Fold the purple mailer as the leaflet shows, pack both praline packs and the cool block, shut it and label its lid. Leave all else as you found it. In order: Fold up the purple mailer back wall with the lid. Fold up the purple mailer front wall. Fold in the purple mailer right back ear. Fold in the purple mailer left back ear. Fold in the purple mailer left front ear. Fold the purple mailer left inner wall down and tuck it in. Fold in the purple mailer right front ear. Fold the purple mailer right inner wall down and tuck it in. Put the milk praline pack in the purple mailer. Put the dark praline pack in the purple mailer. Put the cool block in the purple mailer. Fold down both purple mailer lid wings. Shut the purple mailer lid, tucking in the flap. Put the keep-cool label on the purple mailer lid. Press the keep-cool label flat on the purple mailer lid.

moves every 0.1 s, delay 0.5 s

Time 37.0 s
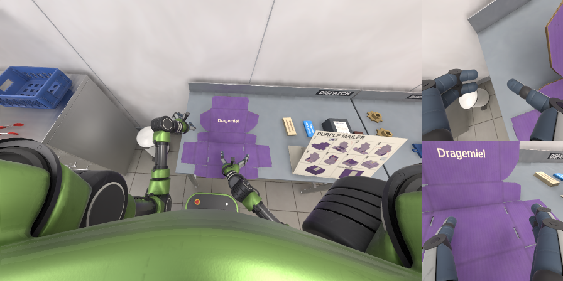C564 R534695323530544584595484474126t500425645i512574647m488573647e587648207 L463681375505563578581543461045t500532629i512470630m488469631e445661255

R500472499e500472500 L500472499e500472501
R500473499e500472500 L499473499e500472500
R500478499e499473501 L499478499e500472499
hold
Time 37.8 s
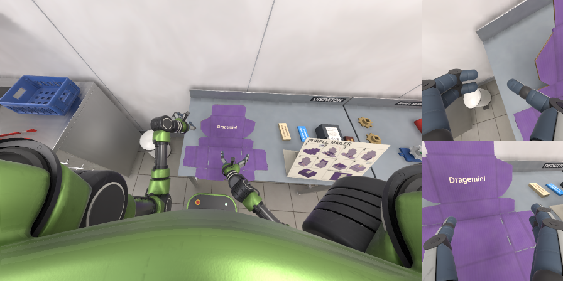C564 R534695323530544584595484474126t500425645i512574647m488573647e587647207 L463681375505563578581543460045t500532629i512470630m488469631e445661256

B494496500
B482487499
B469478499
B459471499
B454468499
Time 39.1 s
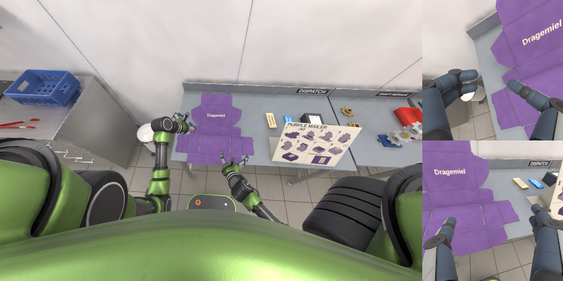C563 R533696325530544585595485474126t500425645i512574647m488573647e584647212 L462681377505562578581543461045t500532629i512470630m488469631e443660260

hold
hold
hold
R499500501
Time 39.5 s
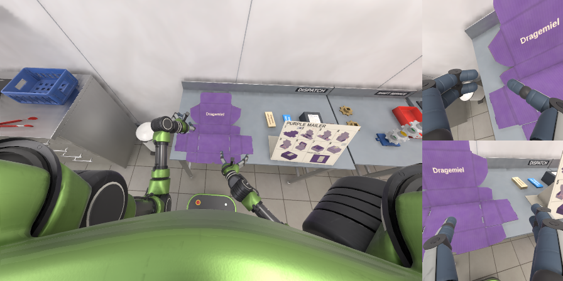C564 R534696323530544584595484474126t500425645i512574647m488573647e587647207 L463682375505563578582542461045t500532629i512470630m488469631e446660254

hold
hold
hold
hold
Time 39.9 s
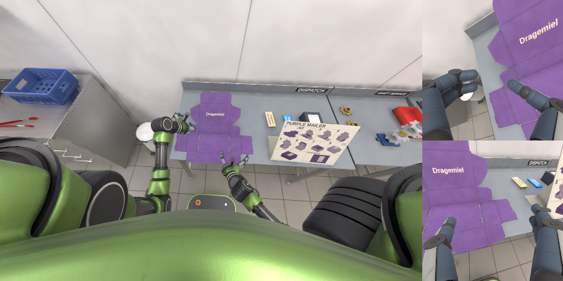C563 R534696323530544585595484474126t500425645i512574647m488573647e586646208 L463682375505563578581543461045t500532629i512470630m488469631e445660256

R498513513495505501500 L512512488498504504500
R496528528489510501500 L524525479496507508500
R492538542484513502500 L533537470495510512500
R489541546481512502500 L534540466494512514500
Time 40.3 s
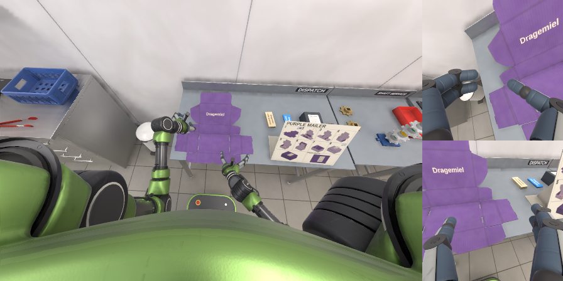C564 R534696323530544584595484474126t500425645i512574647m488573647e587646207 L463682375505563578581543460045t500532629i512470630m488469631e446660255

R487541547478510503500 L533540462495513515500
R486541547476508503500 L531540458495514515500
R485540547474506505500 L529539455496515516500
R484537548472503507500 L526539454496516517500
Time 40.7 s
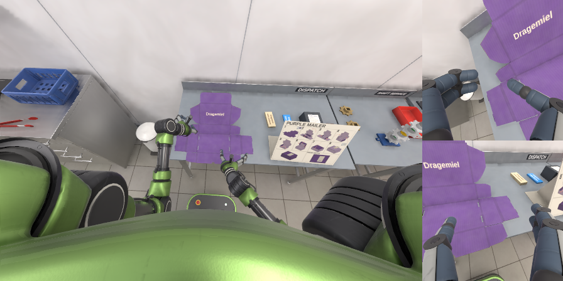C564 R533702329535550579594483469126t500425645i512574647m488573647e582649211 L467687372505565576577546456045t500532629i512470630m488469631e445660254

R481530552469499510500 L523538452497517518500
R479521554468496514500 L520537450498518518500
R479512552467491519500 L515537448499520519500
R482508544467488522500 L511536446500522520500
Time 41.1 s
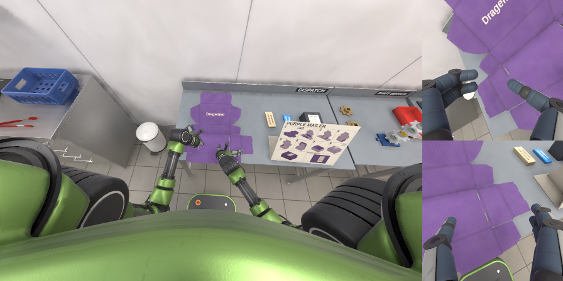C564 R530716343542568560590477463126t500425645i512574647m488573647e566658227 L478700359504570572562555443045t500532629i512470630m488469631e444660247

R487511529470486524500 L507535445501524522500
R492518514474486524500 L503532446502524521500
R496520503483490518500 L501522460502518516500
R498519499
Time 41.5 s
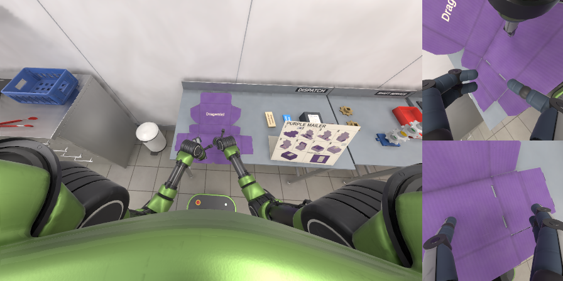C564 R524727360533588534593476472126t500425645i512574647m488573647e553660252 L485713344503572569538563432045t500532629i512470630m488469631e440659241

R499518498
R500517499499500501500 L500502498
R500512499 L500506502
L501512506
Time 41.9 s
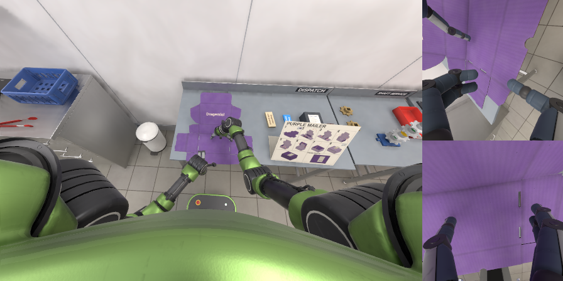C564 R519732368506600505599495492126t500425645i512574647m488573647e549653280 L488724326504572569503569428045t500532629i512470630m488469631e432657235

L501516510
R502508498 L501518512
Ri500498501m500498501 L501519510
Rt500499501 L501519506
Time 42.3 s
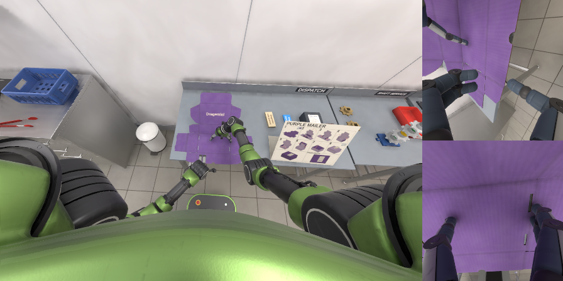C564 R519737369500600500600500494126t500425645i512575646m488575646e549650288 L487726323504572570496570428045t500532629i512470630m488469631e428657235

Rm500497501 L501518504
Ri500497501 L500517504
L500516507
Rt500500499 L500515512
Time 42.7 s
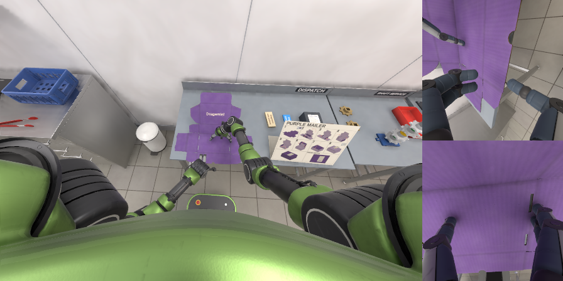C563 R519738369500600500600500494126t500425645i512575646m488575646e549649290 L488731327504572570496570428045t500532629i512470630m488469631e431658237

Rm500497501 L501509517
L501503519
Ri500497502 L501493515
R501508498t500501500 L501483510
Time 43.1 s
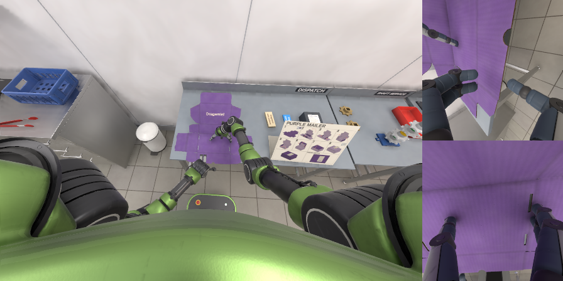C563 R519737369500600500600500494126t500424646i512575646m488575646e549649290 L488737328504572570496570428045t500532629i512470630m488469631e433658240

Rm500496502 L501474506501500500500
L501467507502500500500
L501463512505500500500
L501462519507500500500t500497499
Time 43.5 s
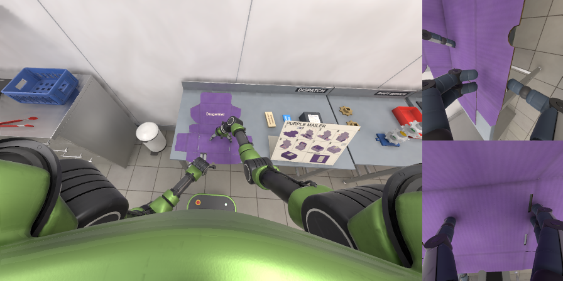C563 R519737369500600500600500494126t500424645i512575646m488575646e549649290 L488740333504572570496570428045t500532629i512470630m488469631e437659242

Ri500496501 L502464527508500500500t500495499
Rt500501501 L503470531508500499500
Ri500496501m500496502 L502479526506500500500t500494498
Lt500493498
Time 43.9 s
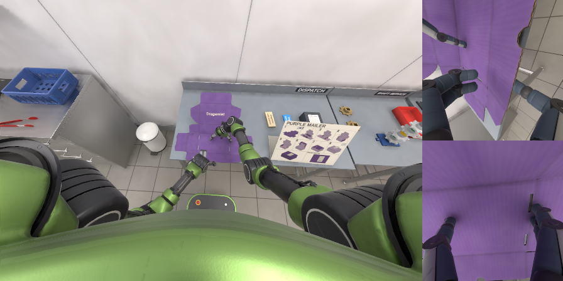C563 R519737369501600501600499494126t500425645i512575647m488575646e549649290 L488732336504571570496571429048t500535630i512470630m488469631e437659242

Ri500496502 Lt500493498
Rm500496502 Lt500493498
Rt500502501
hold
